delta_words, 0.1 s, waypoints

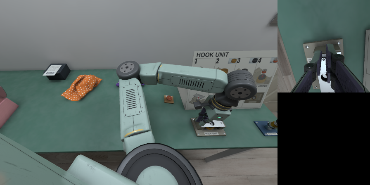R 299 477 223, 0 100 0, 11 0 99, 7. Base. Head 22 50. Camera 1324, 0 77 64, 100 0 0

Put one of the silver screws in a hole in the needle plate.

R away 1 tipaway 0 close 1 B500499500 E496499
